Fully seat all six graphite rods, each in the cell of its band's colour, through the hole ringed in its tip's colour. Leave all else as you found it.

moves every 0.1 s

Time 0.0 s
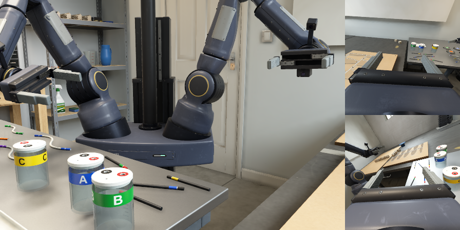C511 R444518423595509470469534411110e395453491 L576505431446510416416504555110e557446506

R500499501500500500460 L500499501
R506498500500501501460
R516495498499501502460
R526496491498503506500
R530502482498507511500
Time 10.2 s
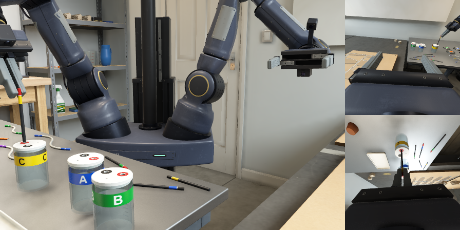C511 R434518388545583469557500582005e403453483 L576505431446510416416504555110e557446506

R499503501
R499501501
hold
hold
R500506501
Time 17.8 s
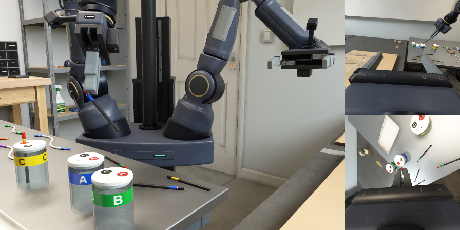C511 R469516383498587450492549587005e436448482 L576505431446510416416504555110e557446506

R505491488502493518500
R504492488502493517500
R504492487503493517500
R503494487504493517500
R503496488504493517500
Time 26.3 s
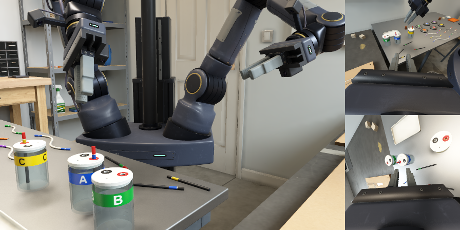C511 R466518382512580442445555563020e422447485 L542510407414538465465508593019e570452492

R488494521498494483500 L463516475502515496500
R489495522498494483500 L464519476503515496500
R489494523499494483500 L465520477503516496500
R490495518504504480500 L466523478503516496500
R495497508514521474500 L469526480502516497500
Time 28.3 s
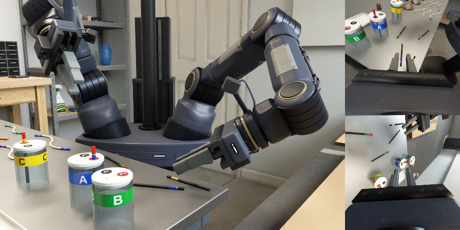C511 R459515395545568442543426447020e415444499 L506550382415550518521500598019e566486441

R500499501524536468500
R500499501524536468500
R499500502525537469500
R500499501525536469500
R500499501524536469500
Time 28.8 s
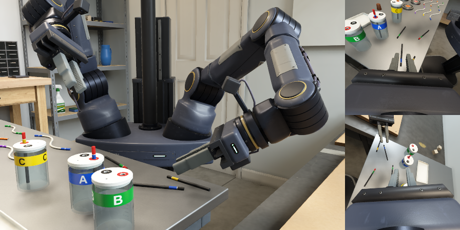C511 R459515395545568442463456418020e420444500 L506550382415550518521500598019e566486441

R497499506519526473500
R493498514509509479500
R489497519502498483500
R488496521499494484500
R490497521499493484500
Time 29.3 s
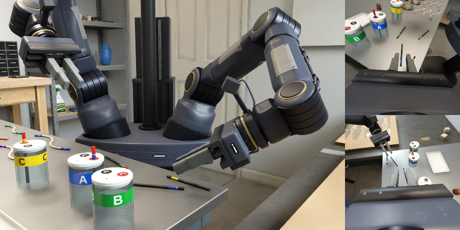C511 R455514402561557446434500425020e412444503 L506550382415550518521500598019e566486441

R490498520499493484500
R490498519500493484500
R490498519500493485500
R491500518501493485500
R492501517501492485500
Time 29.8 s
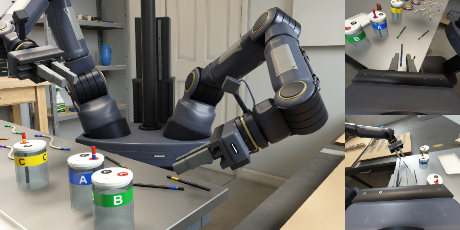C511 R450513411580538454445516418020e409446501 L506550382415550518521500598019e566486441

R492501516501492485500
R493501516501492485500
R493502516501492486500
R493504515501493488500e501508472
R493506513501495491500
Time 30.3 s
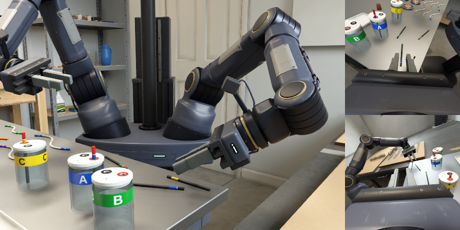C511 R446515420594513468465532412020e408449488 L506550382415550518521500598019e566486441

R494509511500497495500
R496508509
hold
hold
R500500500500500500500
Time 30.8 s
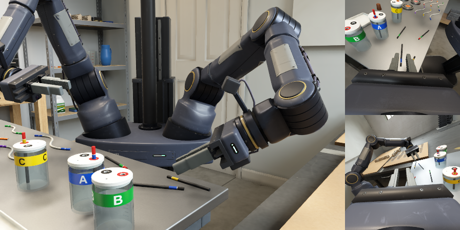C511 R444518423595509470469533411020e408450485 L506550382415550518521500598019e566486441

hold
R500499501
hold
hold
R501500501 L499498501
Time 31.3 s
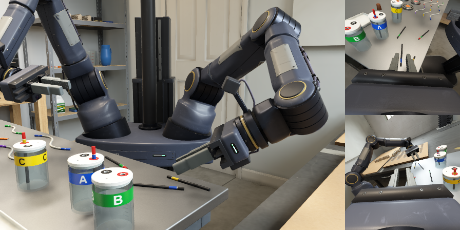C511 R444518423595509470469534411020e408451484 L506550382415550518521500598019e566486441

hold
hold
hold
R500499502500500500540 L501508500
R500499502500500500540 L501517500
R500499501500500500540 L500519500
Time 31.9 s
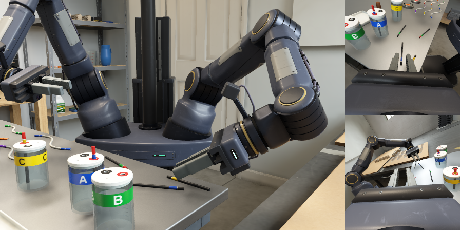C511 R444518423595509470469534411028e408450485 L506553382415550519521500598019e566488440

R500499501500500500540 L500515500
R500499501500500500540 L500511500
R500500501500500500540 L500506500
R500500501500500500540 L500502501500500499500
R500499501500500500540
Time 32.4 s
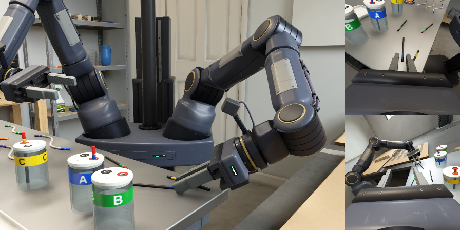C511 R444518423595509470469534411060e408450485 L506558381415550518521500598019e566491439

R500499501500500500540
R500500501500500500539
hold
hold
hold
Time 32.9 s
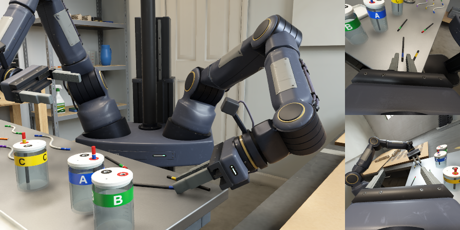C511 R444518423595509470469534411100e408450485 L506558381415550518521500598019e566491439

hold
hold
hold
L500500501500500500480
hold
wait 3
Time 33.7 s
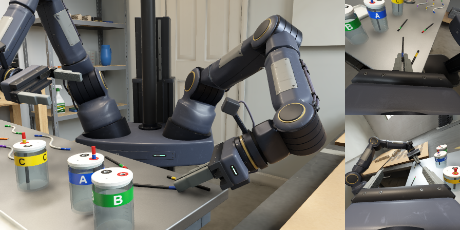C511 R444518423595509470469534411110e408450485 L506558381415550518521500598004e566491439

hold
L500493501
L499481501499500499500
L497468501496500496500e498480510
L495459500493500492500
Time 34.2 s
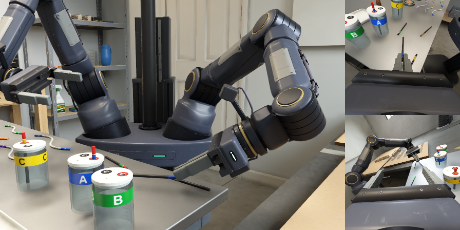C511 R444518423595509470469534411110e408451485 L506551381417553517521501598004e566486441

L493459499490501489500
R499499501 L491466498489502487500
L490470498489502487500
L489472497488502486500
L488475497489502485500
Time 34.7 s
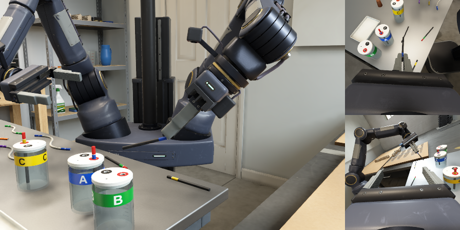C511 R444518423595509470469534411110e408451485 L501533380432573506526516595004e558469450

L486476497489502485500
L485478497489503485500
L484479496490503485500
L484481496490503484500
L483482496490504484500
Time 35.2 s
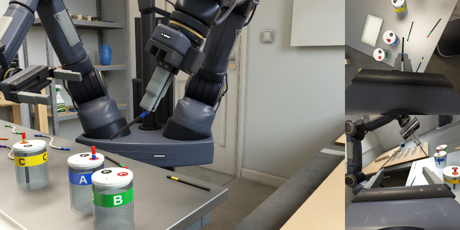C511 R444518423595509470469534411110e408451485 L493521377457590493537525589005e545461455

L483485496491504484500
L483487496492504484500
L482487496492504484500
L483489496493504484500
L483491496493504483500
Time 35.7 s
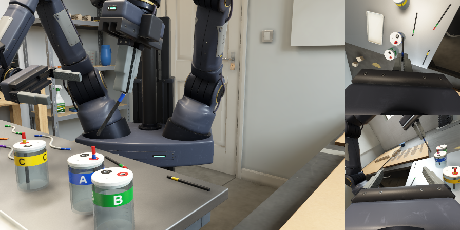C511 R444518423595509470469534411110e408451485 L483514375484597481552524582005e529460455

L483492496493504482500
L485494496494504483500
L485495497495504483500
L486497497495504483500
L487498497495504483500
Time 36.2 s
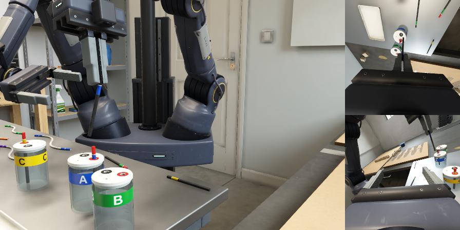C511 R444518423595509470469534411110e408451485 L474511372515594471564513575005e510465453

L489500497496503483500
L489501497497503484500
L490504498498503488500
L492509499499501494500
L495509499499500498500
